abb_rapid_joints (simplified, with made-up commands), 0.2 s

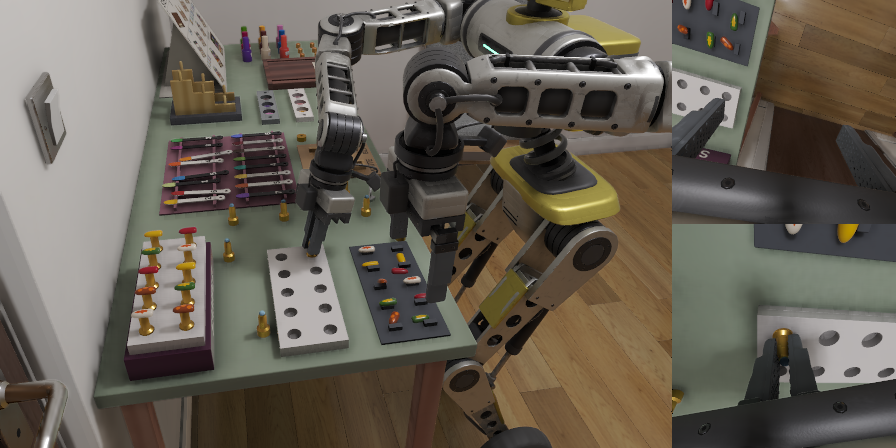R joints 87 -5 -102 74 -104 72 -112, 468 111 39, 25 7 -97, -26 97 0, 10. L joints -29 114 34 97 111 -90 20, 405 409 227, 0 0 -100, 0 100 0, 110. Torso joints 365. Base. Camera 627 886 636, -21 -79 -57, -97 25 1
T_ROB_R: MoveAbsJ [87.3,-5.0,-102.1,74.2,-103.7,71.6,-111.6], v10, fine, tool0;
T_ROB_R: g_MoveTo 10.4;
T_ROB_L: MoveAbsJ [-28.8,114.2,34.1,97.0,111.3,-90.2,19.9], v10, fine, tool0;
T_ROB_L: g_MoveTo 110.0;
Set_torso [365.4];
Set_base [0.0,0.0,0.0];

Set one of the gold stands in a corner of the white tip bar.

T_ROB_R: MoveAbsJ [87.2,-5.0,-102.2,74.2,-103.8,71.5,-111.6], v10, fine, tool0;
T_ROB_R: g_MoveTo 27.4;
Set_base [-0.1,0.0,0.0];
